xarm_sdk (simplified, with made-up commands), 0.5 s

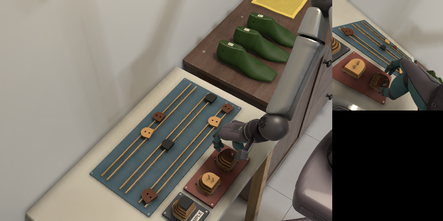R 386 58 72, 1 0 -100, 100 0 1, 45, tips 15 17 125, 24 77 125, 6 77 125, -10 43 56, -22 42 51. Base. Camera 29 710 1211, 42 -46 -78, -79 -61 -6
arm.set_servo_cartesian([385.9, 57.9, 72.3, 179.2, -0.3, 89.9])
arm.set_gripper_position(398)
arm.move_thumb(15.1, 16.7, 124.5)
arm.move_index(23.7, 76.8, 125.3)
arm.move_middle(6.4, 76.6, 125.3)
arm.move_ring(-10.0, 43.2, 55.8)
arm.move_little(-21.8, 41.6, 51.2)
base.move(0.0, 0.0, 0.0)

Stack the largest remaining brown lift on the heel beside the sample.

arm.set_servo_cartesian([449.1, 174.5, 74.4, 179.3, -0.2, 82.9])
arm.set_gripper_position(409)
arm.move_thumb(15.2, 15.9, 124.6)
arm.move_index(23.6, 76.5, 125.2)
arm.move_middle(6.3, 77.6, 125.3)
arm.move_ring(-9.9, 40.5, 65.4)
arm.move_little(-20.7, 39.1, 59.2)
